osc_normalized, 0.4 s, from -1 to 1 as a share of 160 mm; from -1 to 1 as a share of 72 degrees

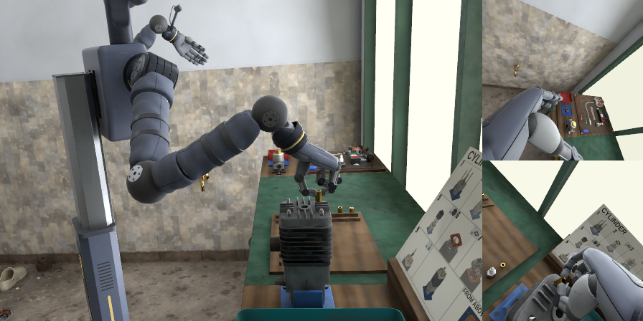R 274 -651 248, 0 0 -100, 94 -33 0, 2, tips 18 34 106, 20 57 108, 6 45 62, -11 42 56, -22 42 51. L 479 371 555, 64 -54 -54, -44 -84 32, 96, tips 15 12 123, 21 -106 124, 4 -106 125, -13 -107 122, -28 -104 102. Base. Camera -273 -1347 576, 45 86 -26, 88 -48 -7

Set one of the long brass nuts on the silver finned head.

[-0.009, 0.003, -0.004, 0.000, 0.005, -0.153, 1.00, 0.001, 0.008, -0.003, -0.005, -0.007, -0.004, 0.000, 0.000, 0.000, 0.000, 0.000, 0.000, 0.000, 0.000, 0.000, 0.000, 0.000, 0.000, 0.000, 0.000, 0.000, -1.00, 0.000, 0.000, 0.000, 0.000, 0.000, 0.000, 0.000, 0.000, 0.000, 0.000, 0.000, 0.000, 0.000, 0.000, 0.000, 0.000, 0.000, 0.000]
